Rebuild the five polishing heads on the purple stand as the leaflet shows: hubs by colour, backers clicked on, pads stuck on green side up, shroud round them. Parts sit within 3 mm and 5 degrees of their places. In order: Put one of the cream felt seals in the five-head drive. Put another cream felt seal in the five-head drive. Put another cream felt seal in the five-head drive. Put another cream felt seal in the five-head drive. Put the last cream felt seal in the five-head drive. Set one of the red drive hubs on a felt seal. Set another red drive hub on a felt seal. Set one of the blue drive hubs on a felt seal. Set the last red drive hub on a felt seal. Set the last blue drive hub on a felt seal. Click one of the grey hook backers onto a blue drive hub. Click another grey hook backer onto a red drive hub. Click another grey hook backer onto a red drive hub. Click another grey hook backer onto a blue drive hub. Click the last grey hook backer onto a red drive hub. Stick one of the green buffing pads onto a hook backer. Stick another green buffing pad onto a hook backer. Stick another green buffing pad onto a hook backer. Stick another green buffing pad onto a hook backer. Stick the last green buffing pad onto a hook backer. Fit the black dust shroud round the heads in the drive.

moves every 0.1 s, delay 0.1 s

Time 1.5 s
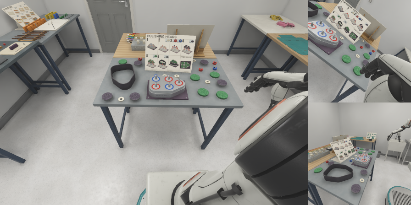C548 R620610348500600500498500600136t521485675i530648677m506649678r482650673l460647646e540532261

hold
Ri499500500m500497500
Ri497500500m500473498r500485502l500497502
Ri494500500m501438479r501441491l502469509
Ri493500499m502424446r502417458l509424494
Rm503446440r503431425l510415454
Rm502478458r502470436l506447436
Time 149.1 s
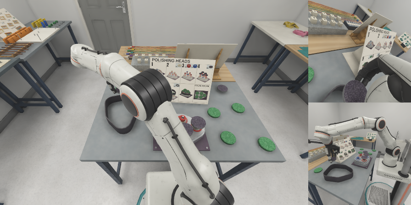C548 R458637399500600501589500546069t521520677i534611678m509609678r486560579l469559572e500557306

R547502470
R549502470
R548502470
R547503471
R547503472
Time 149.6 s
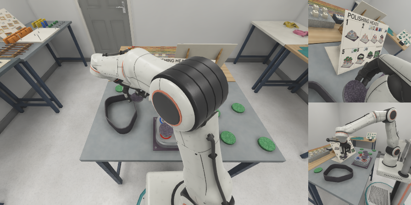C548 R483638383499600501588500547069t521520677i534611678m509609678r486560579l469559572e518540290

R547502471
R548502471
R548503471
R546503472
R544503474
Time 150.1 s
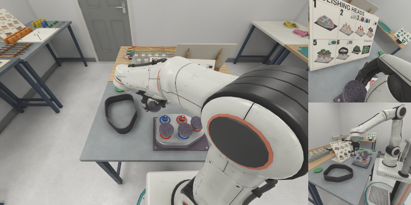C548 R508641368499600501588500547069t521520677i534611678m509609678r486560579l469559572e534533273

R535504479
R525505485
R512503493
hold
Rt505546489
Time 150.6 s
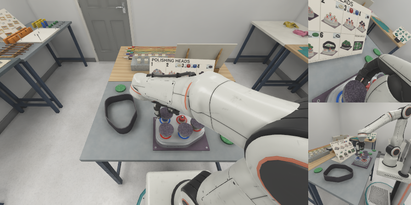C548 R521643360499600501589500546069t521520677i534611678m509609678r486560579l469559572e543532261

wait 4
R501500500
hold
hold
hold
R500503498
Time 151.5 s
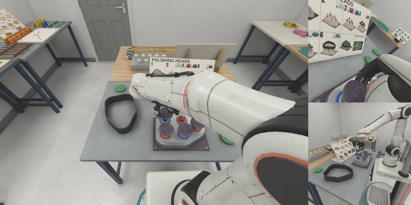C548 R521643360500600500589500546069t522520677i534611678m509609678r486560579l469559572e543532261

R499508497
R499510498
R500510500
R501509500
R501509499
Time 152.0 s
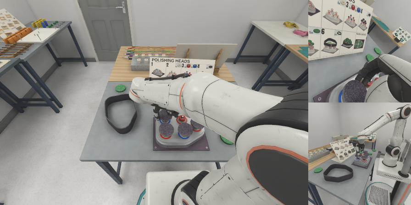C548 R521648359500600500589500546069t523520677i534611678m509609678r486560579l469559572e542532263

R501508499
R501511499
R501512499499500500500t503545489
R501513499
hold
R501511499
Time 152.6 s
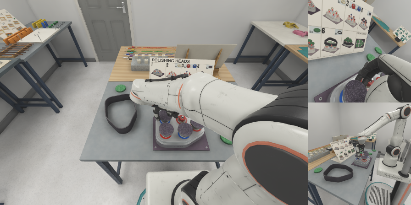C548 R521649360500600501589500546069t522520676i534611678m509609677r486560579l469559572e541532265

R501504499
R501496499
R501496499
R501496499
hold
hold
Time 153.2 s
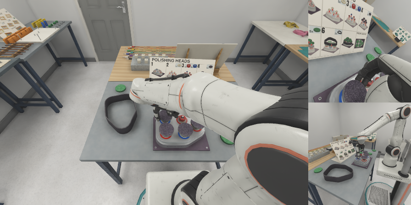C548 R521648359500600500589500546069t522520676i535611678m509609678r486560579l469559572e541532263

R501498500t501524497i499488499m499489498
R501499500t499500500i500499500m500499500
Rt500499500i500501500m500501500
Rt500499500i500502500m500502500
R500500499t500499500i500502500m500502500
Rt500499500i500503500m500502500
R501498499t500494500i499508500m500507500r500500504l501498504
R501495500t499492500i499510500m500510500r500498505l500498504
R503485501t499495500i499506500r500497510l501497508
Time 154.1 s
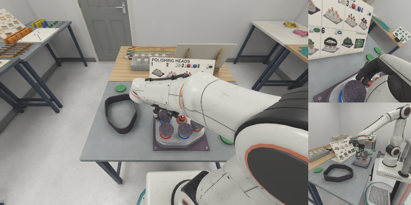C548 R521648359500600500589500546083t522513677i534619678m509616678r486560582l469558574e541532263

R508477504500499500500i500501500l500499505
R523478512500496500500r500500505l500500504
R538487521500493500500t500501500r500500503l501500502
R546496526500492500500r500500503l501500502
R548500527501492500500r500500503l501500502
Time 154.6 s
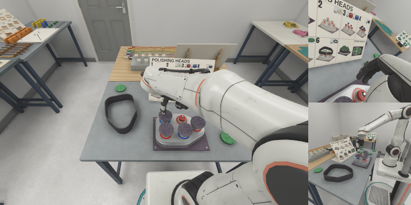C548 R532639366499600499585501553091t521510677i534622678m509622678r486558591l469556582e544532258

R549503527501492499500r500500502l500500502
R548503527502492499500
R548503527502493499500l500499501
R548503526502493499500
R548503527502492499500
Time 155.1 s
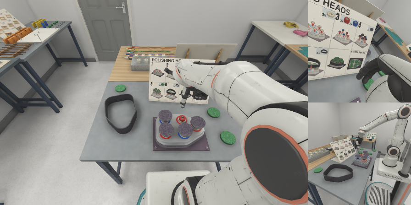C548 R559641381499600499576502565090t522511677i534622678m509622678r486557594l469556584e542532262

R548503527502492499500
R549503527502492498500
R548503526502492498500
R548503527502492499500
R548503527501493499500
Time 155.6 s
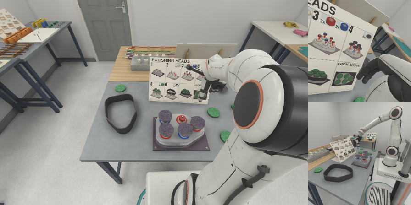C548 R585642396499600499564502577090t522511677i534622678m509622678r486557594l469555584e545533275

R548504527501493499500
R547506529502492499500
R546509532502492499500
R542512533502492499500
R538516536502492499500
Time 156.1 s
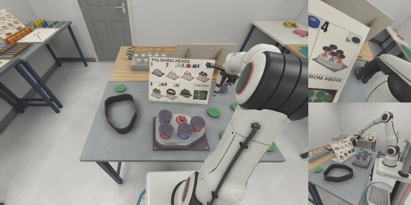C548 R610646412499600498551502586090t522511677i534622678m509622678r486557594l469555584e556539294

R536519538502492499500
R534521540502492499500
R532521539502492499500
R531521538502493499500
R528520535502493500500
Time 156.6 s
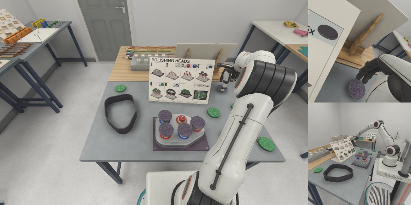C549 R629656433500600498537502593090t522511677i534622678m509622678r486557594l469555584e571556314

R522519528502494500500
R514516518502496500500
R505509509
R500502502502500499500
hold
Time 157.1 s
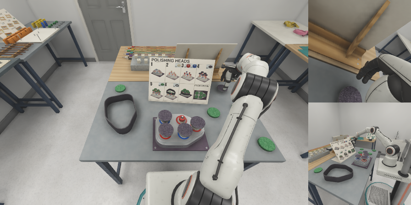C549 R638664443499600499529501596090t522511677i534622678m509622678r486557594l469555584e580573326

hold
hold
hold
R498499500
R497498500
hold
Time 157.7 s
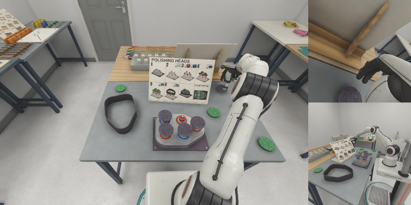C549 R637664444500600500530500595090t522511677i534622678m509622678r486557594l469555584e580572326

hold
hold
R500507494
R501515490
R501518492
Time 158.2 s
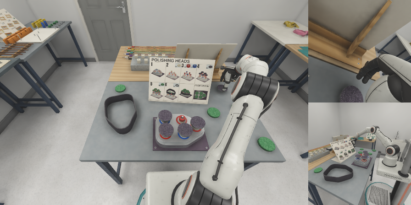C549 R637666442500600500530500595090t522511677i534622678m509622678r486557594l469555584e580572325

R500515496
R499509498
hold
hold
hold
hold
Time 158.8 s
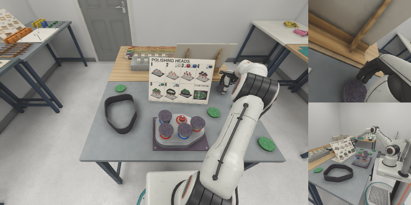C549 R637672441500600500530500595090t522511677i534622678m509622678r486557594l469555584e581573325

hold
R500498499
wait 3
R499500499t500505500i500495500m500495500
hold
Ri500495500m500495500
Rt500504500i500495500m500495500
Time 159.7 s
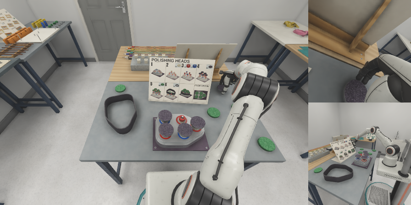C549 R638672441500600500530500595082t522515677i534618678m509618678r486557594l469555584e581573325

Rt500504500i500495500m500495500
Rt500504500i500495500m500495500
Rt500504500i500499500m500494500
Rt500499500m500494500
Rt500508500i499496500m500497499l501500500
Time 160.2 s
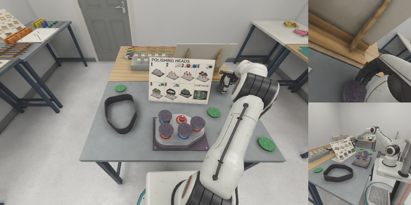C549 R638672441500600500530500595073t522518677i534613678m509611679r486557594l469555584e581573325

Rt501525497i499487499m500490497r500500496l501501497
R499497498t502542492i498480497m499483495l501501496
R498487497t503545490i498478496m499480494r500500496
R496476494500501500500t504545489i498476496m499477494r500500496l501501496
R487469483500504500500t504545489r500500496
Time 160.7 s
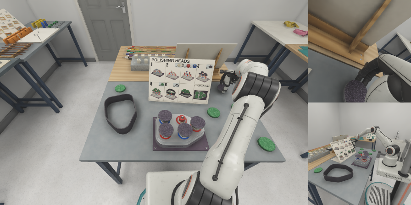C549 R637669440500600500530500595069t521520677i534611678m508610678r486557589l470556580e580572325

R477471471500506500500r500501496l501501497
R470475463500507500500r499501496l500501497
R468481460499508500500
R467484459499508500500r499501496l500501497
R467484459498508500500
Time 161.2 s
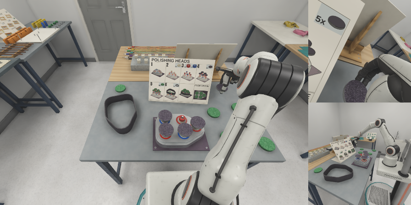C548 R624656424500600501542499591069t521521677i534611678m508610678r486558583l470558575e569552311

R467484459498507501500r500501497l500501497
R468484459498507501500
R468485459498508501500r500502498
R467485459498508500500
R465486461498508500500
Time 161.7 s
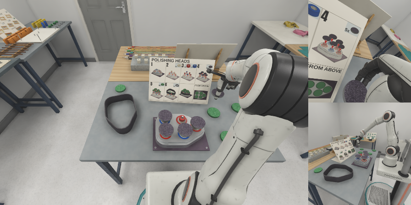C548 R607648402500600502556498583069t521521677i534611678m508610678r486560580l469559572e555537290

R462487463498508501500
R460490466498508501500
R458493469498508501500
R455494470498508501500
R454494471498508501500
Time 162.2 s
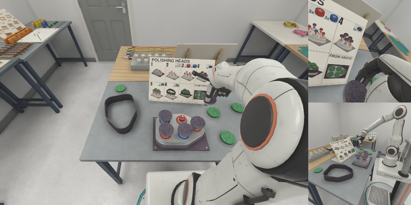C548 R585642384500600502568498573069t521521677i534611678m508610678r486560579l469559572e544532268

R455495472498508501500
R455495473498508501500
R455495472498508501500
R455495472498507501500
R456497473498507501500
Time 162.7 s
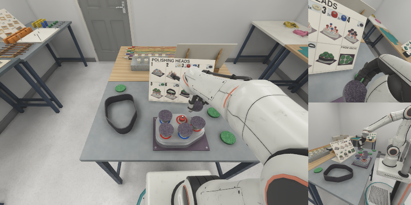C548 R561639369501600502579498562069t521521677i534611678m508610678r486560579l469559572e542533250

R458500475498507502500
R471507483498505502500
R484513490i497475495r499501500
R493510495498501501500
R498503499
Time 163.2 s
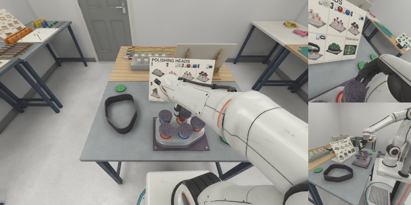C548 R545642359501600501584499554069t521520677i534611678m508610678r486561579l469559572e547533247

hold
R500499500499500501500
hold
hold
hold
hold
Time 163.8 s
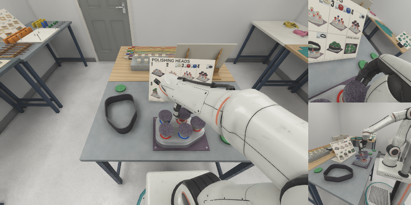C548 R545642359500600500584500554069t521520677i534611678m508610678r485561579l469559572e547533248

R501500500
R502501500
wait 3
R500503501
R500508502
R500510501
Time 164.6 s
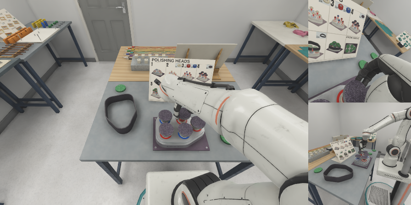C548 R545643359500600500584500554069t521520677i534611678m508610678r485561579l469559572e546533249

R500510500
R500510500
R501510500
R501509499
R500511499
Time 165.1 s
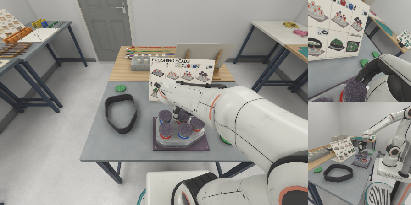C548 R545648360500600500584500554069t521520677i533611678m508610678r485561579l469559572e545533252

R500512499
R500514499
hold
R500511499
R500504499
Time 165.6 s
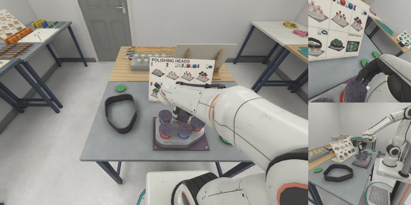C548 R545649360500600501584500554069t520519676i533610678m508609677r485561579l469559572e545533253

R500497499
R500496499
R500496499
hold
hold
R500498500t502524497i499488499m500489498
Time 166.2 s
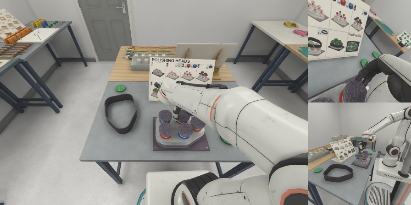C548 R545648359500600500584500554069t521520677i534611678m508609678r485561579l469559572e545533251

R500499500t499500500i500499500m500499500
Rt500499500i500501500m500501500
Rt500499500i500501500m500501500
Rt500499500i500502500m500502500
Rt500498500i500502500m500502500
R500498500t501493500i500509500m500508500r500497504l501498505
R500496500t501490500i500512500m501512499r501495505l500498505
R499487500t501493500i500508500r500498508l501497508
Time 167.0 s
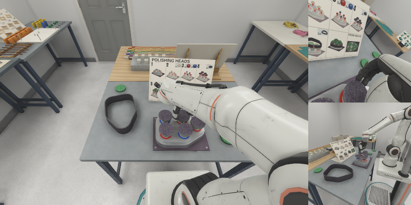C548 R545648360500600500584500554080t520514677i534616678m508615679r485560581l469559573e545533251

R496478503500499500500t500498500r500499505l501499505
R483478514500496500500m500501500r500500504l501500504
R469486525500493500500t500501500r500500503l501500502
R461495531500492500500r500500503l500500502
R460501532500492501500r500500503l500500502
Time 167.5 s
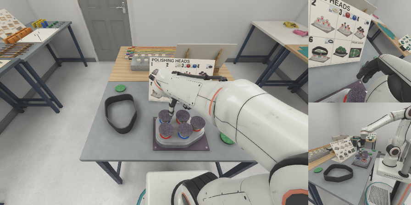C548 R537639366500600500581499558095t521508677i534624678m509625678r486557589l469556581e545532254

R461503532500491501500r500500503l500500502
R459504533500491501500
R459504532501491501500l501499501
R460503531501492501500r500500501
R460503532501491501500
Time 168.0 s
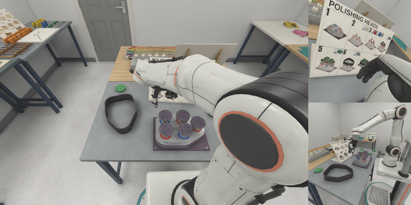C548 R515640383501600499571500570095t521509677i534624678m509625678r486557593l469556584e537533273

R459503533501491501500
R460503532501492502500
R460503532501492502500
R461503531501491501500
R460503532501491501500
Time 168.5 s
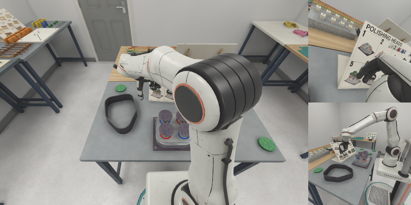C548 R493642401501600499559500580095t521509677i534624678m509625678r486557594l470555585e525538290

R460504532501491501500
R460506532501491501500
R461509531502492502500
R462512530502492502500
R462516530502491501500
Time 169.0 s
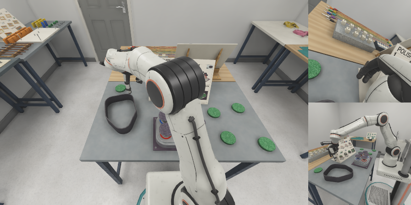C548 R471646418501600499546501589095t521509677i534624678m509625678r486557594l470555585e513549305

R464519529501491501500
R465521529501492502500
R465521530502492502500
R466521528502492501500
R468521526502492501500
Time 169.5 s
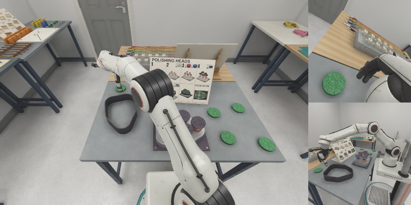C549 R450656435501600499531501595095t521509677i534624678m509625678r486557594l470555585e501567319

R475519520501494502500
R484515513501496502500
R494507506
hold
R501498500
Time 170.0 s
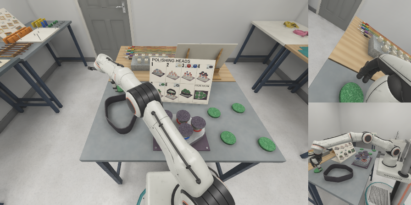C549 R438666444501600499522501598094t521509677i534624678m509625678r486557594l470555585e495584327

hold
R501501500
R503508501
R505515502
R504517501
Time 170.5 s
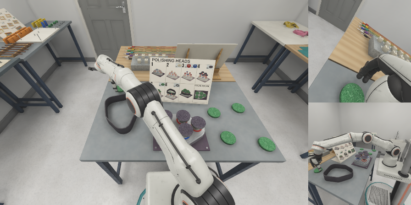C548 R438667445500600500522500598094t521509677i534624678m509625678r486557594l470555585e495585328

R502514499
R501508499501500500500
R501502499
hold
hold
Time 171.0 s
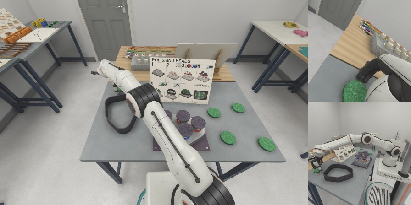C549 R439674445500600500522500598094t521509677i534624678m509624678r486557594l470555585e495586328

hold
hold
R501498498
R502497498
hold
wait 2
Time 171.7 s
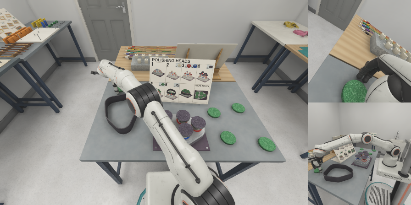C549 R439673445500600500522500598094t521509677i534624678m509624678r486557594l470555585e495585328

R501500499t500505500i500496500m500495500
hold
Ri500496500m500495500
Rt500504500i500495500m500495500
Rt500504500m500495500
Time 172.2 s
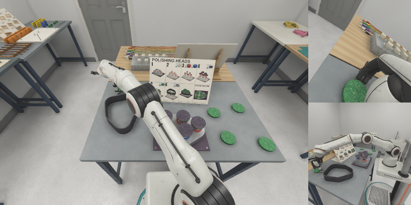C549 R439673445500600500522500598085t521513677i534620678m509619678r486557594l470555585e495586328

Rt500504500i500495500m500495500
Rt500504500i500495500m500495500
Rt500499500i500495500m501500500
Rt500505500i500498500m500498500r500500499
Rt501517499i499494500m500494499r500501497l500501497
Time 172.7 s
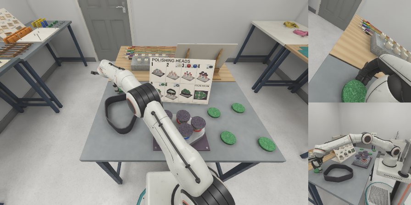C549 R439673445500600500522500598078t521515677i534614678m509614678r486557594l470555585e495586328

R501497499t502528497i499490499m499488498r500500496l501501496
R502486498t502528496i499487498m500487497r500500496
R505474494500501500500t502529496i499484498m500484497r500500496l501501496
R516467483500503500500r500500496
R526469473500505500500r500501496l501501497
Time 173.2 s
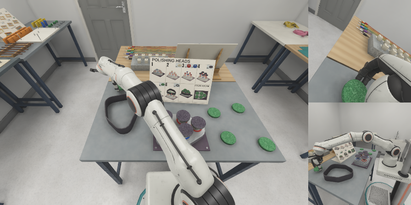C549 R441666443500600500523500597074t522519677i534614678m509613678r486557588l470557579e496582327

R533471466500507500500t501529495r500501496l500501497
R535476464499508500500
R536478463499508499500r499501496l500501497
R537479462499508499500
R536479462498508499500r500501497l500501497
